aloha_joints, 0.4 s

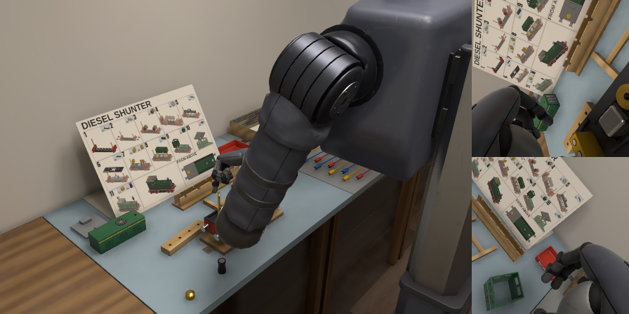R joints 42 82 -61 127 54 -47 35, 439 -300 262, 0 0 -100, 94 34 0, 32, tips 15 23 124, 24 70 125, 6 70 125, -10 40 66, -21 39 60. L joints 21 5 -67 99 -29 -109 43, 417 45 133, 3 56 -83, -100 2 -2, 27, tips 14 -17 124, 15 -76 126, 6 -43 74, -10 -40 66, -21 -39 59. Torso joints 820. Base. Camera -257 766 774, 58 -66 -48, -75 -66 0
[0.365, 0.095, -1.167, 1.736, -0.507, -1.902, 0.748, 0.28, 0.014, -0.017, 0.124, 0.015, -0.076, 0.126, 0.006, -0.043, 0.074, -0.010, -0.040, 0.066, -0.021, -0.039, 0.059, 0.733, 1.437, -1.057, 2.222, 0.941, -0.815, 0.605, 0.33, 0.015, 0.023, 0.124, 0.024, 0.070, 0.125, 0.006, 0.070, 0.125, -0.010, 0.040, 0.066, -0.021, 0.039, 0.060, 0.820, 0.000, 0.000, 0.000]

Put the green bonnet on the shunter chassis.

[0.361, 0.241, -0.919, 1.794, -0.244, -1.594, 0.758, 0.29, 0.014, -0.017, 0.124, 0.015, -0.076, 0.126, 0.006, -0.043, 0.074, -0.010, -0.040, 0.066, -0.021, -0.039, 0.059, 0.733, 1.438, -1.057, 2.223, 0.941, -0.815, 0.605, 0.33, 0.015, 0.023, 0.124, 0.024, 0.070, 0.125, 0.006, 0.070, 0.125, -0.010, 0.040, 0.066, -0.022, 0.039, 0.059, 0.819, 0.000, 0.000, 0.000]
